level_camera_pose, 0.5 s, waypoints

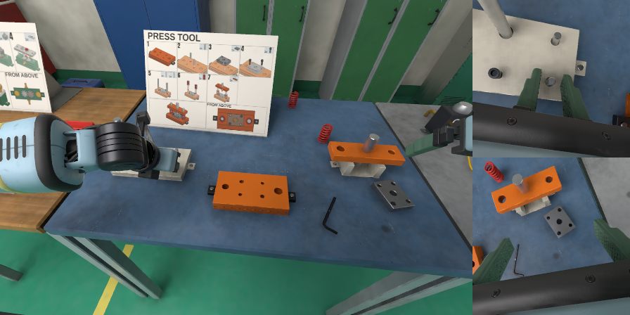R 369 254 252, 14 84 53, 97 0 -25, 110. L -181 418 380, 9 83 56, 99 0 -16, 28. Base. Head 7 46. Camera 456, 0 72 70, 100 0 0
R592564313514584553597500475110 L455604345509583556599500484028 B500500500 E500500

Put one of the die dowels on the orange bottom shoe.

L455604345509582556599500484000 E499500
